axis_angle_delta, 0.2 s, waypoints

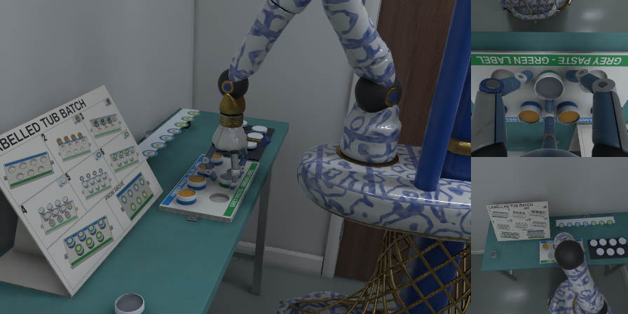R 408 86 33, 0 0 -100, 55 84 0, 59, tips 0 -38 146, 33 18 146, -32 19 146. Base. Camera 216 1181 578, 15 -91 -40, -98 -18 6

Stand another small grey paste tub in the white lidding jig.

position: 0.0 0.0 2.5; gripper: 6.0; thumb: 0.0 0.0 0.0; index: 0.1 0.1 0.0; middle: 0.0 0.0 0.0
